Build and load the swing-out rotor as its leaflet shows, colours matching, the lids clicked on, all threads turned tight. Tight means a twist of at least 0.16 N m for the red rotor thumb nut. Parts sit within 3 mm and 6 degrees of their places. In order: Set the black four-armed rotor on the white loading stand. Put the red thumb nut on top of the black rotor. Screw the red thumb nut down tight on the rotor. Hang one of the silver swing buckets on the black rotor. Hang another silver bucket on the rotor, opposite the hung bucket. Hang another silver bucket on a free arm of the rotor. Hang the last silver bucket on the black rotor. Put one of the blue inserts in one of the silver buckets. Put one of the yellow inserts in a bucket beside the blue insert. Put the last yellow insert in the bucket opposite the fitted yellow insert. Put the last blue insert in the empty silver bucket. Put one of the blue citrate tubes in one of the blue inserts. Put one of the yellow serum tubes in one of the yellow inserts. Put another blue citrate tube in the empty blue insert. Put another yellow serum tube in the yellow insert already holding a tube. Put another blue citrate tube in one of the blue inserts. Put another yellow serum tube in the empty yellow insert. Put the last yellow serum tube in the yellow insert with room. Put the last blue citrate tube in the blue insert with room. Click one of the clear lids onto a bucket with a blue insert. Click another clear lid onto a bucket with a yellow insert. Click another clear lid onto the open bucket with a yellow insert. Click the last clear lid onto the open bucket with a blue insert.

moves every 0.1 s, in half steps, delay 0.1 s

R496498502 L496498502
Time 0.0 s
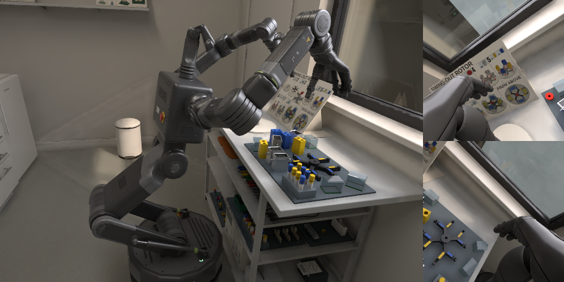C524 R590552459500600500593500537096t515488623i521606624m504606625r487607622l472604602e520556419 L585559570500600500407500462096t515512623i521394624m504394625r487393622l472396602e517534623

Rm500498500
Ri498500500m500481499r500489501l500498501
R498496501i496500500m500456485r500458494l502476507
Ri495500500m502446462r502437467l506446496
Rm502461457r503451448l507440468
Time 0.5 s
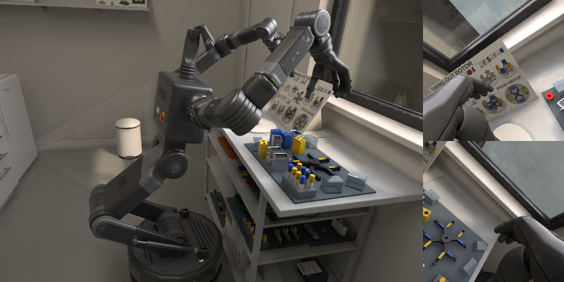C524 R590552459500600500593500537085t515488623i518605624m504570616r487574619l473587608e520555419 L585559570500600500407500463096t515512623i521394624m504394625r487393622l472396602e517534623

Ri498500500m502484471l505464455
Rl501491466
Rm500499494l500501485
Rm500500495r500501495
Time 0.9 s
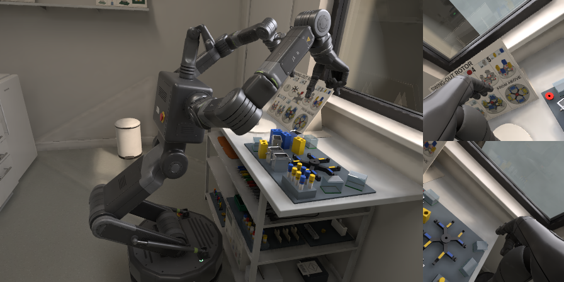C524 R590551459500600500593500537072t515488623i515605624m506543579r490539571l479538564e520555419 L585559570500600500407500463096t515512623i521394624m504394625r487393622l472396602e517534623

R496494502l500500497 L496494502
R494484501e496488497 L496482500e509502495
R493470499e491474496 L495470498e510498493
R493458499501500497500e487458496 L493458499501500497500e509486491
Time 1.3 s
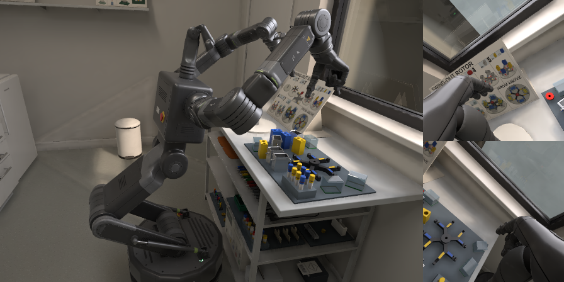C524 R590550459500600500593500537072t515488623i515606624m506544574r490540566l478539560e519552419 L585556570500600500407500463096t515512623i521394624m504394625r487393622l472396602e518533623

R494452501e485446497 L494452501e503478489
R496442502e482434500 L496442500e501472484
R496444502e485434501 L496446502e503472483
R498446501e487438500 L499448503e501470484
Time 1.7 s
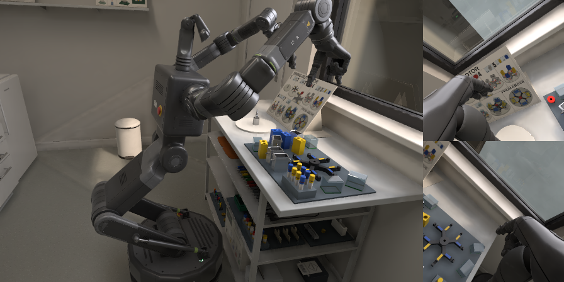C524 R589540459501600500593499537072t515488623i515606624m506544574r490540566l478539559e516540419 L584546570501600500407501463096t515512623i521394624m504394625r487393622l472396602e518528620

R498450501e490444498 L499452503e498466487
R499456503e492450497 L498458501e498466487
R499456503e492450497 L498456501e499466489
R499454503e492446497 L499454503e498466487
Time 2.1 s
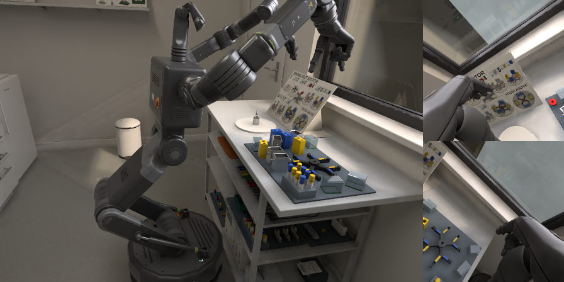C524 R589530459501600501593499537072t515488623i515606624m506544574r490540566l478539559e514528419 L584537570501600501407501463096t515512623i521394624m504394625r487393622l472396602e517522618

R499452503e493446499 L499452503e498464487
R499452503e494448501 L499454503e498466487
R499458503e495454498 L499460503e499470489
R499458503e495454498 L499460503e500470491
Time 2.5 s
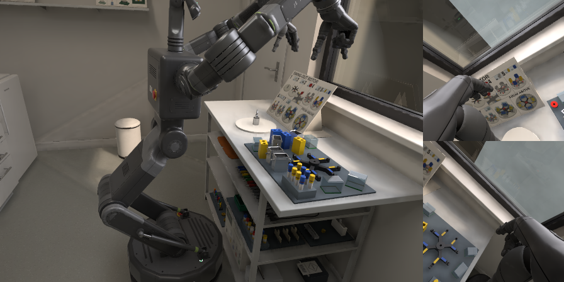C524 R589521459501600500593499537072t515488623i515606624m506544574r490540566l478539559e512517419 L584528570501600500407501463096t515512623i521394624m504394625r487393622l472396602e517515617

R499458503e496454497 L499460503e502468490
R501452502e497450499 L499454503e501466488
R501452502e498450501 L499456503e503466487
R499458503e498454501 L499458503498500501500e503468489
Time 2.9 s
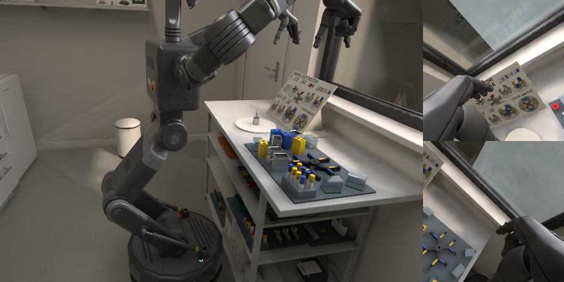C524 R589513459501600501593499537072t515488623i515606624m506544574r490540566l478539559e511507419 L584519570501600501407501463096t515512623i521394624m504394625r487393622l472396602e517508615

R497460504498500501500e500458500 L499460503e503472489
R500460504e502460499 L499462503e505474488
R500460504e502460499 L501464502e508476489
R499466503e499466494 L499468503e509480491
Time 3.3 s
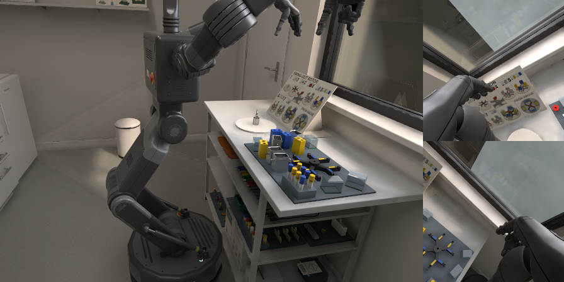C524 R590504459500600500593500537072t515488623i515606624m506544574r490540566l478539559e511498419 L585511570500600500407500463096t515512623i521394624m504394625r487393622l472396602e518503614

R498478501e501478493 L499478503e509490491
Le509502491
R499496503
hold
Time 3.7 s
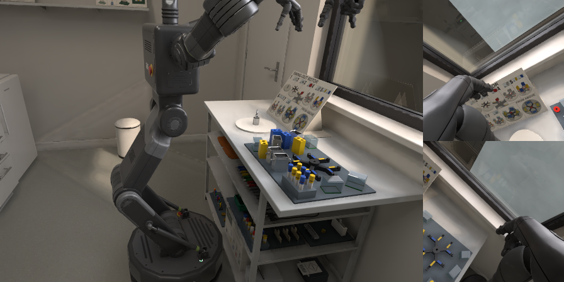C524 R590502459500600500593500537072t515488623i515606624m506544574r490540566l478539559e511496418 L585509570500600500407500463096t515512623i521394624m504394625r487393622l472396602e519503613

hold
hold
hold
B499500503
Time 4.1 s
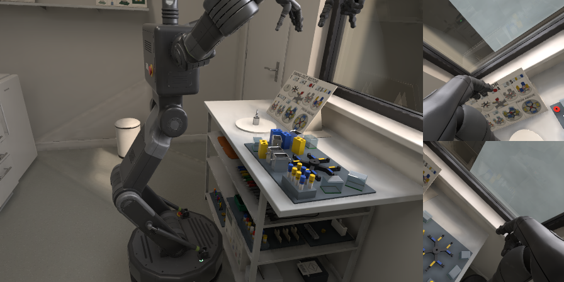C524 R590501459500600500593500537072t515488623i515606624m506544574r490540566l478539559e511495418 L585508570500600500407500463096t515512623i521394624m504394625r487393622l472396602e519503613

B496498511
B491496523
B485494535
B481492547
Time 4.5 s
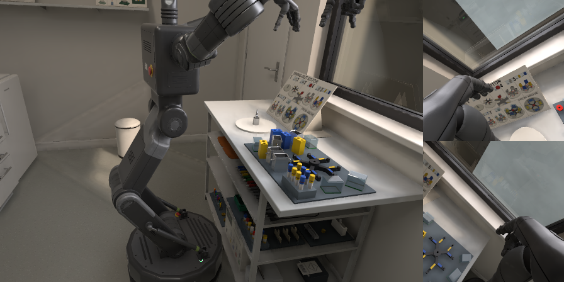C524 R593502466500600500590500544072t515488623i515606624m506544574r490540566l478539559e515495419 L579509576500600500410500456096t515512623i521394624m504394625r487393622l472396602e512503614

B477490557
B474488566
R498498501 B471487572
B470486578
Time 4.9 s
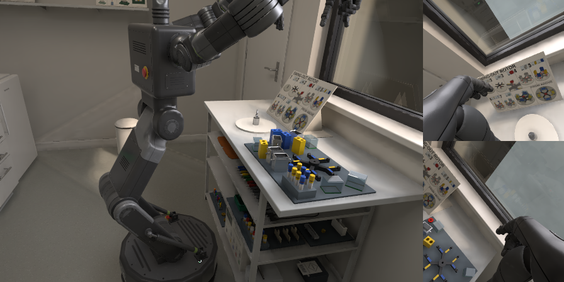C524 R596501480500600500581500559072t515488623i515606624m506544574r490540566l478539559e529495422 L564508587500600500419500441096t515512623i521394624m504394625r487393622l472396602e490503613

B469485580
B468485581
B468485581
B469486579
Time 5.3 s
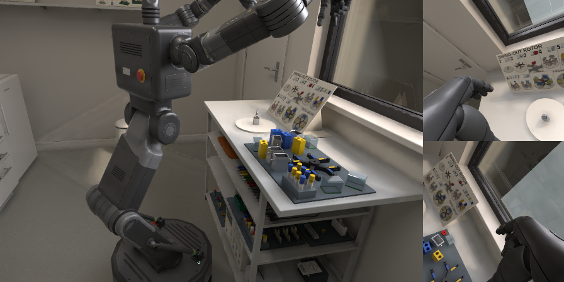C524 R597501502500600500565500576072t515488623i515606624m506544574r490540566l478539559e545495429 L541508598500600500435500424096t515512623i521394624m504394625r487393622l472396602e463503606

B472487572
B474488566
B478490557
B481492548
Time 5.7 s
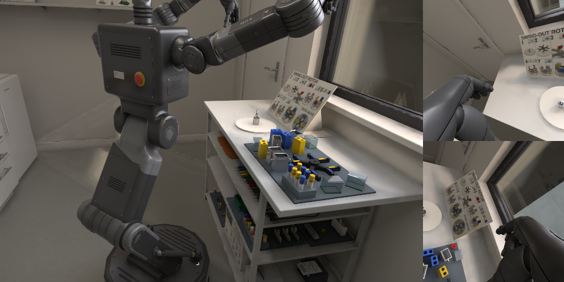C524 R593501519500600500549500587072t515488623i515606624m506544574r490540566l478539559e557495438 L520508603500600500451500413096t515512623i521394624m504394625r487393622l472396602e442503596

B486494535
B490496523
B495498512
hold
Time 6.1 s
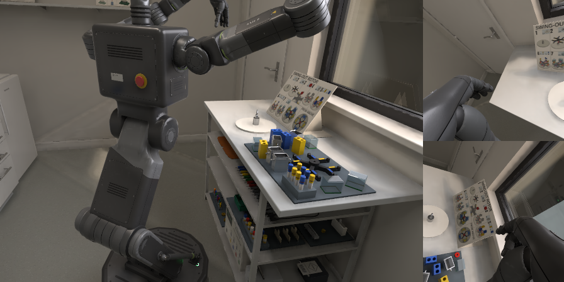C524 R591501525500600500543500590072t515488623i515606624m506544574r490540566l478539559e561495442 L512508604500600500457500410096t515512623i521394624m504394625r487393622l472396602e434503591

hold
hold
hold
hold
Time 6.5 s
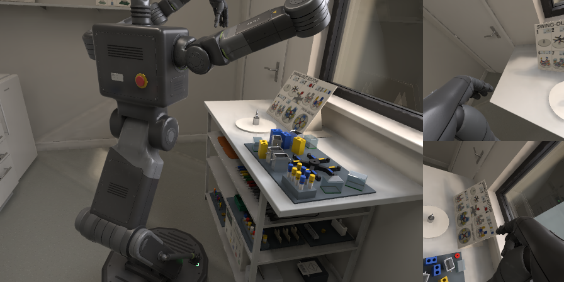C524 R591501526500600500543500590072t515488623i515606624m506544574r490540566l478539559e561495443 L512508605500600500457500410096t515512623i521394624m504394625r487393622l472396602e435503591

hold
R497506495500506500500t500504501i500496501
R498518492500514500500t500510502i500491502
R502538486500526500500t500512501i500488501
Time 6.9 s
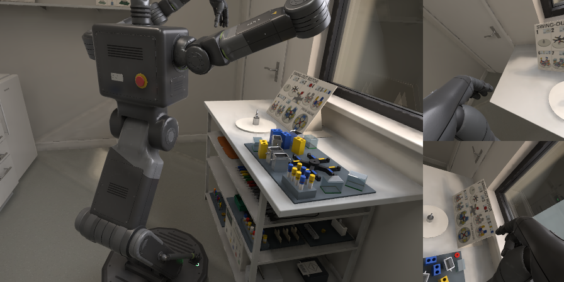C524 R591503525500600500547500589065t515493624i515600625m506544574r490540566l478539559e561497442 L512508604500600500457500410096t515512623i521394624m504394625r487393622l472396602e435503591

R505556479500538500500t500513500i500487500
R506562477500542500500t500510500i500489500
R507556478500538500500t500511500i500490500
R505552479500536500500t500505500i500495500e524578508
